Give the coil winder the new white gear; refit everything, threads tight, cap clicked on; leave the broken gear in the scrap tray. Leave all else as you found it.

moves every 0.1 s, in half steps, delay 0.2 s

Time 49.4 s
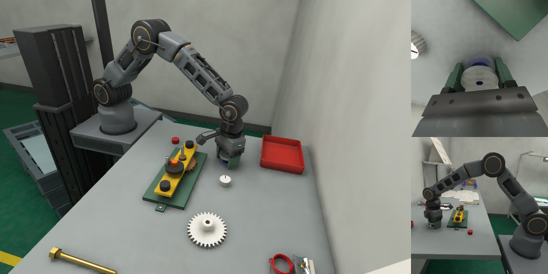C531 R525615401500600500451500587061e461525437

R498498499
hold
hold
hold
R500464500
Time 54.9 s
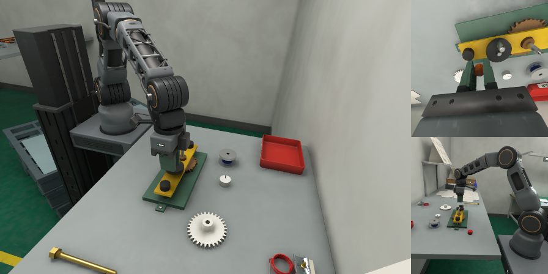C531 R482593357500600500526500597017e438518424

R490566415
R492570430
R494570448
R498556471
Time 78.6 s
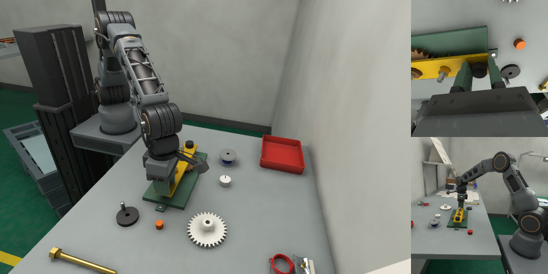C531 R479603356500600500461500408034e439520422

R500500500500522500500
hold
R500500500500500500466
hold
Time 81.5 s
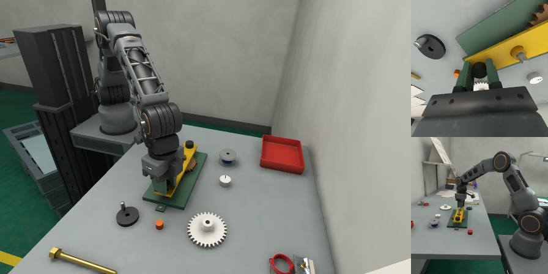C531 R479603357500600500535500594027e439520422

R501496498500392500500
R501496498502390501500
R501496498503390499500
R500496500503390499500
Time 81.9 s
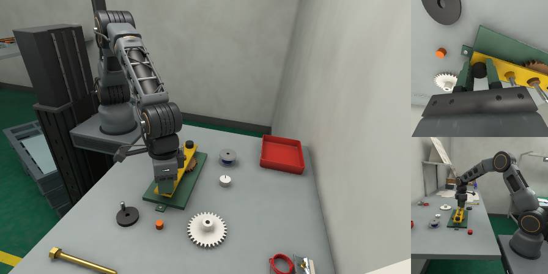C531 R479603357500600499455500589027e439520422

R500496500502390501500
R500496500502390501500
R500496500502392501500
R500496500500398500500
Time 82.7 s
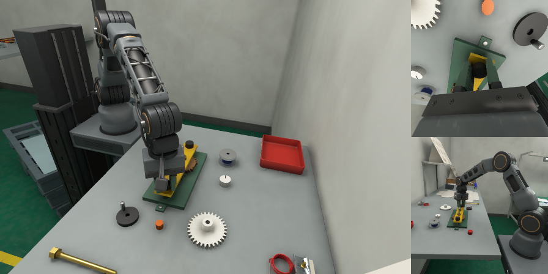C531 R479603357500600500405500469027e439520422

R500496500500500500510
R500496500500500500507
hold
hold
R500500500502524501500
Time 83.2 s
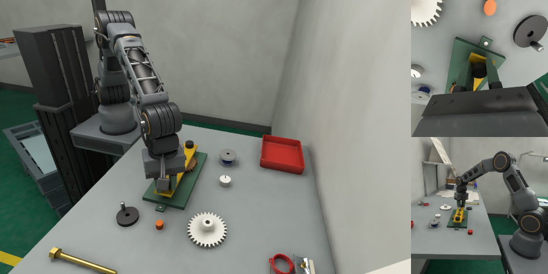C531 R479603356500600500405500468036e439519422

R500500500500568500500
R500502500500600500500
R499502502500608500500
R500500500499608502500
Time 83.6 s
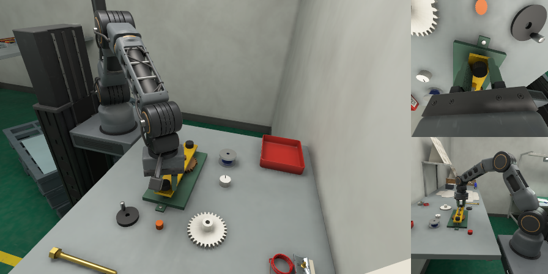C531 R479603356500600500400500501034e439520422

R500500500499610502500
R500500500500610500500
R500500500500610500500
R500500500500610500500
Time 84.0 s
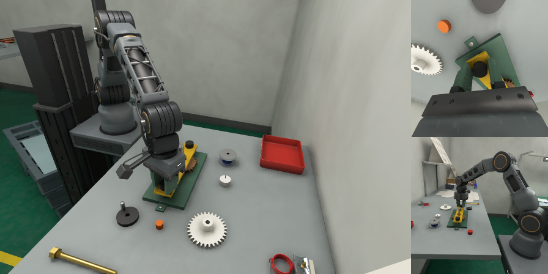C531 R479603356500600500426500567034e439520422

R500500500500608500500
R500500500499610502500
R500500500499610502500
R502500501500610500500
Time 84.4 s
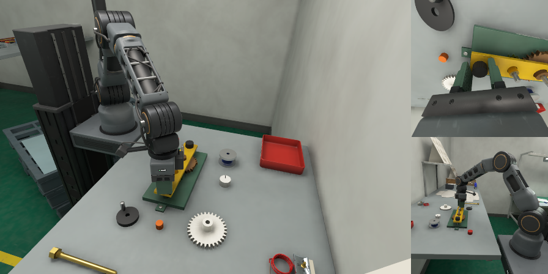C531 R479603356500600500510500599034e439520422

R500500500498610499500
R500500500500610500500
R500500500500610500500
R500502500499608502500
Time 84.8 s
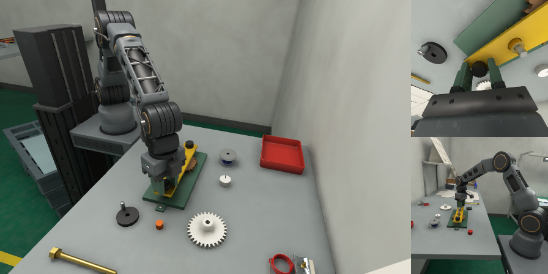C531 R479603356500600500581500558034e439520422

R500500500499608502500
R500500500498608499500
R500500500498610499500
R500500500500610500500
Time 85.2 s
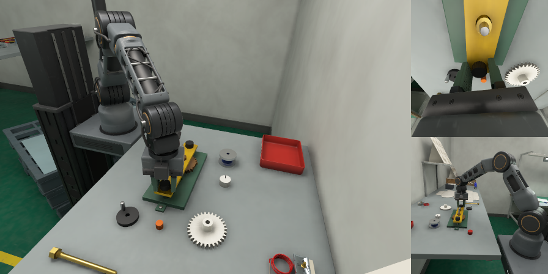C531 R480603356500600500598500480034e439520422

R500500500500610500500
R500500500500610500500
R500500500500608500500
R500500500499608502500
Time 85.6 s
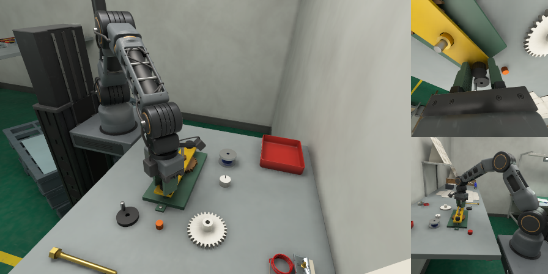C531 R479603356500600500559500419034e439520422

R500500500499610502500
R500500500498610499500
R500500500498610499500
R500500500500586500500
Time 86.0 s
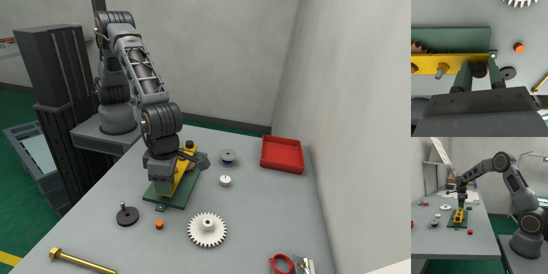C531 R480603356500600500471500404034e439520422

R500500500500540500500
R500500500500510500500
hold
R500500500500500500466
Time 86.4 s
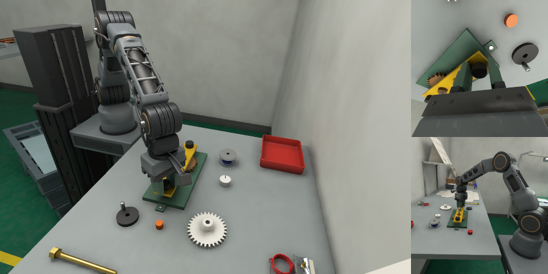C531 R479603356500600500429500430034e439520422

hold
hold
hold
R500500500
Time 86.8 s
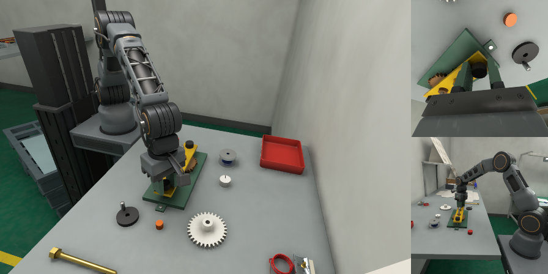C531 R479603357500600500428500430028e439520422

hold
R500500500500474500500
R500500500500430500500
R500500500500400500500
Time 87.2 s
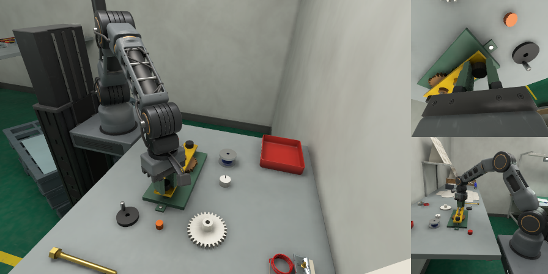C531 R479603357500600500434500425027e439520422

R500500500500392500500
R500498500500390500500
R500498500500390500500
R500498500500390500500
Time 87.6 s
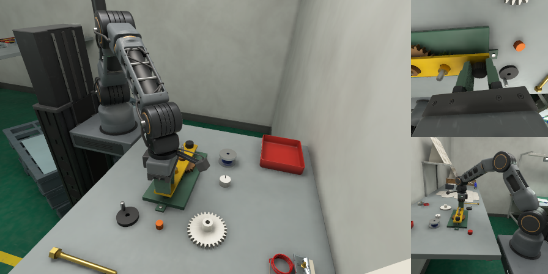C531 R480603357500600500507500400027e439520422

R500498500502390501500
R498498499502390501500
R499498497502392501500
R501498498502392501500
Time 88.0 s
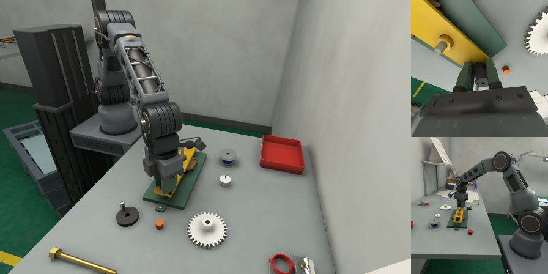C531 R479603357500600500579500439027e439519422

R501498498502390501500
R501498498502390501500
R501498498502390501500
R501498498500392500500
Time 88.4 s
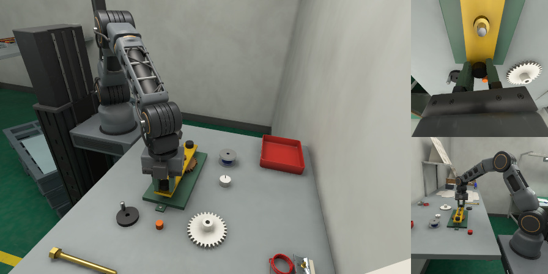C531 R479603357500600500599500517027e439519422

R501498498500390500500
R501498498500390500500
R501498498500390500500
R501498498502390501500
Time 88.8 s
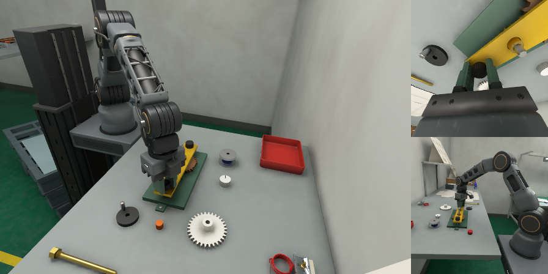C531 R479603357500600500554500584027e439519422

R501496498502390501500
R501496498503390499500
R501496498503392499500
R501496498501392498500
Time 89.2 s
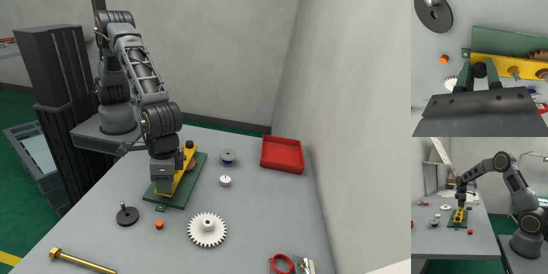C531 R479603357500600500473500596027e439519422

R502496501501390498500
R502496501502390501500
R500496500502390501500
R500496500502390501500
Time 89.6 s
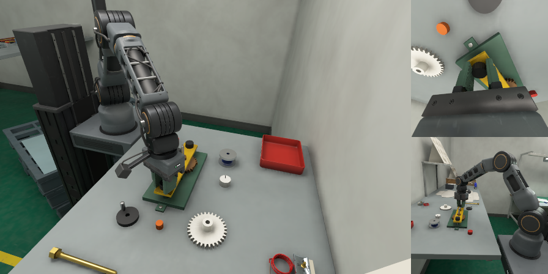C531 R479603356500600500411500546027e439519422

R500496500502392501500
R500496500502416501500
R500496500500460500500
R500496500500490500500
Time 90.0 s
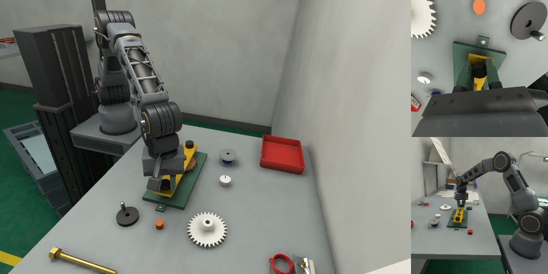C531 R479603356500600500404500472027e439520422

hold
hold
R500496500500500500510
R500496500500500500506
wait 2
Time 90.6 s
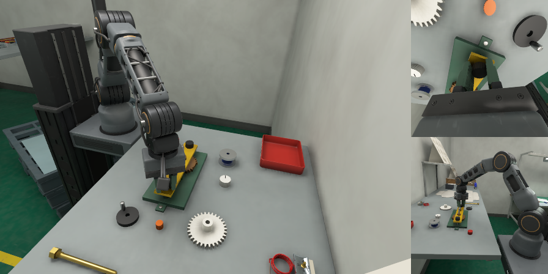C531 R479603356500600500405500468027e439519422

hold
hold
R499502502500524500500
R500500500500568500500
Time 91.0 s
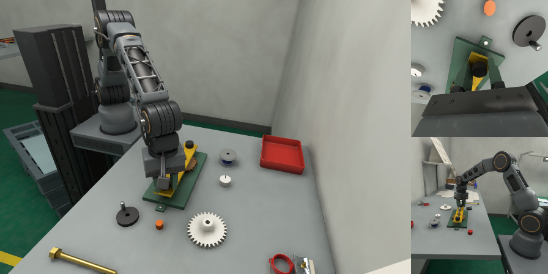C531 R479602356500600500405500468033e439519422

R500500500500598500500
R500500500500606500500
R500500500500608500500
R500500500499608502500
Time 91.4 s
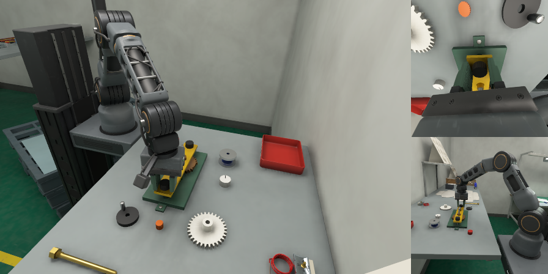C531 R479602357500600500405500531033e439519422

R500500500499608502500
R502500501500608500500
R500500500500608500500
R500500500500608500500
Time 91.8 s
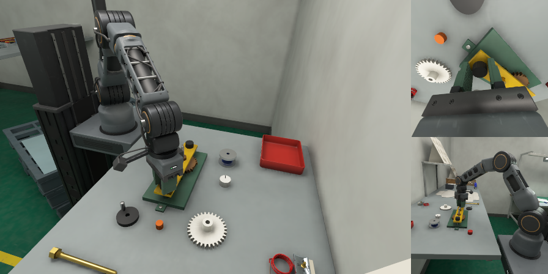C531 R480602357500600500458500591033e439519422

R500500500500608500500
R500500500499610502500
R500502500499608502500
R500502500500608500500
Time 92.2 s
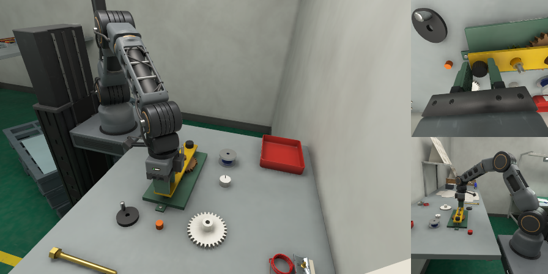C531 R479602356500600500538500592033e439520422

R500500500498608499500
R500500500497608501500
R500500500500608500500
R500500500500608500500
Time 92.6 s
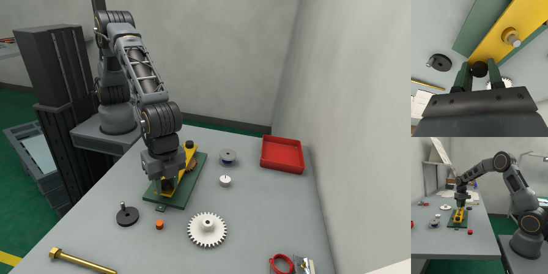C531 R479603356500600500594500535033e439519422

R500500500500608500500
R500500500500606500500
R500500500500608500500
R500500500499608502500
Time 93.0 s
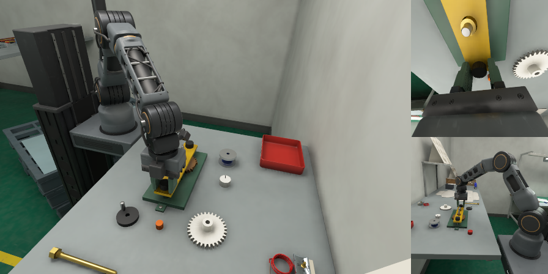C531 R479603356500600500589500455033e439520422

R500500500499608502500
R500500500498608499500
R499500502498608499500
R499500502500608500500
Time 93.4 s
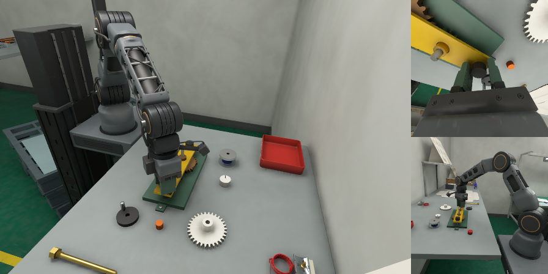C531 R479603356500600500528500404033e439520422

R500500500500608500500
R501500498499608502500
R500500500499584502500
R502500501500540500500
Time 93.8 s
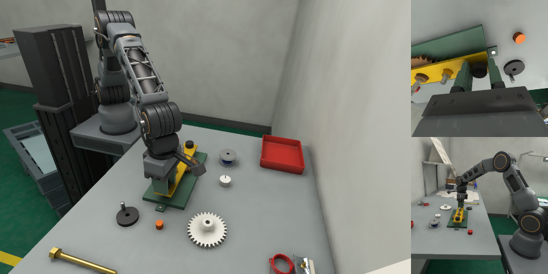C531 R479603356500600500448500414033e439520422

hold
hold
R500500500500500500467
hold
hold
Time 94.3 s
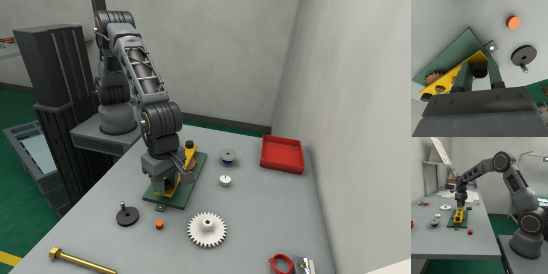C531 R480603357500600500434500425033e439520422

hold
hold
hold
R500500500500474500500
R500500500500430500500
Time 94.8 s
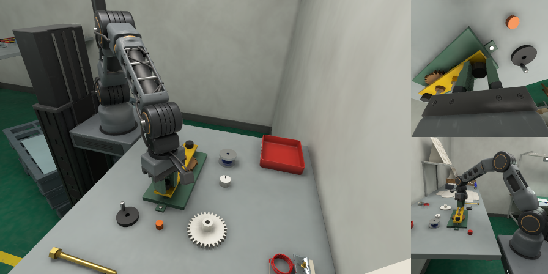C531 R479603357500600500434500425027e439520422

R500500500500400500500
R500500500500394500500
R500500500500392500500
R500500500501390498500
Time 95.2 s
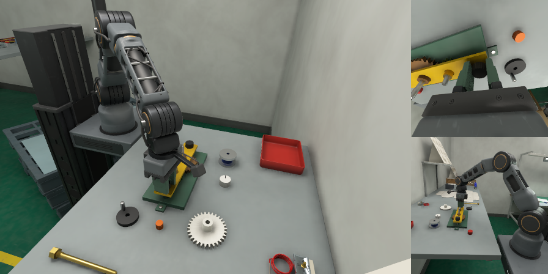C531 R480603357500600500483500401027e439520422

R500498500503390499500
R500498500502392501500
R500498500502392501500
R501498498502392501500
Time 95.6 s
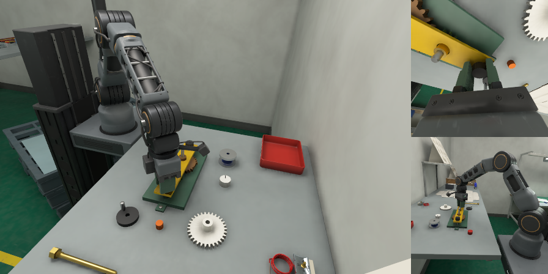C531 R479603357500600500561500421027e439519422

R501498498502390501500
R501498498502390501500
R501498498502390501500
R501498498502390501500
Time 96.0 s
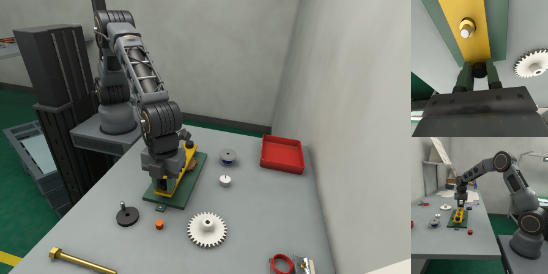C531 R479603357500600500600500492027e439519422

R501498498500392500500
R501498498500392500500
R501498498500390500500
R501498498500392500500
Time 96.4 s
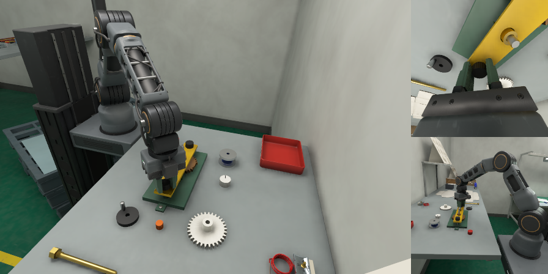C531 R479603357500600500573500568027e439519422

R501496498500392500500
R501496498502390501500
R503496499502390501500
R503496499503392499500
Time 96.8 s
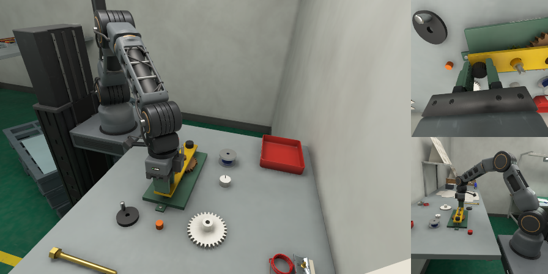C531 R479603357500600499499501600027e439519422

R503496499503392499500
R502496501503390499500
R502496501502416501500
R500500500500460500500
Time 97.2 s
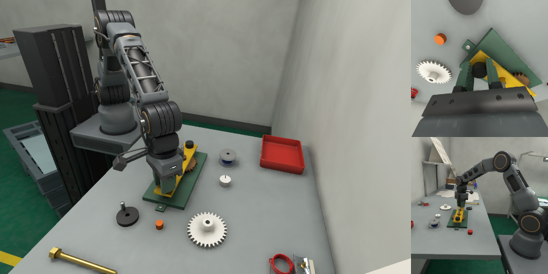C531 R479602356500600500426500567027e439519422

hold
hold
R509484501500506500500
R520472502500514500500
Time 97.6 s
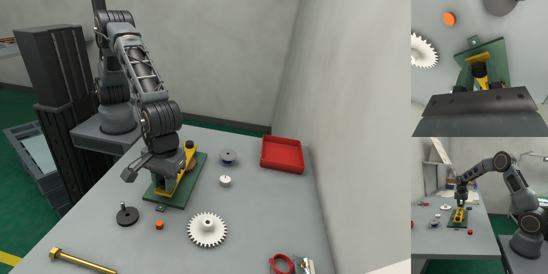C531 R479602357500600500410500544027e439519422

R531482507500524500500
R540498507500532500500
R544508507500536500500
R544512507500536500500
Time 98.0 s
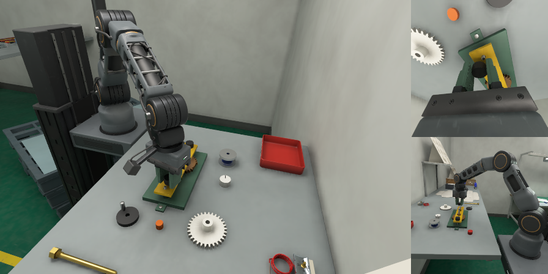C531 R484598357500600500417500555027e441520423

R544514507500534500500
R544514507500534500500
R546512509500536500500
R544512507500536500500
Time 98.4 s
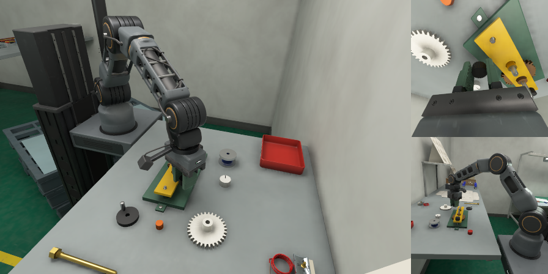C531 R494601359500600500435500576027e447524422

R544512507498536499500
R544516507498534499500
R540530507500530500500
R534542506500526500500
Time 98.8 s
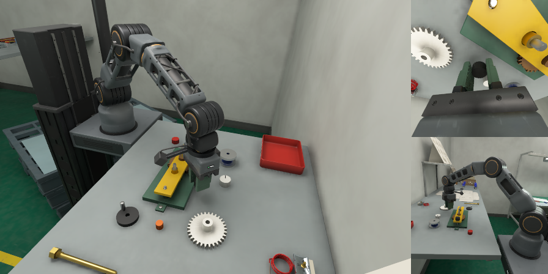C531 R504604361500600500458500591027e452529421

R520540502500516500500
R504530500
R500524500
R500518500
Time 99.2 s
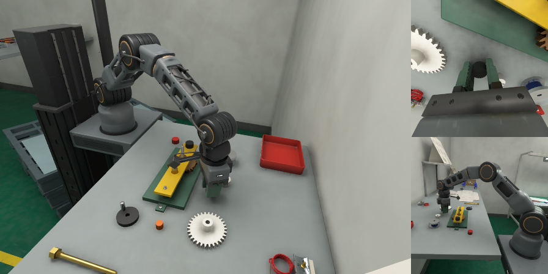C531 R510612362499600500473500596027e456534419

R500510500
hold
hold
R499502502500500500500
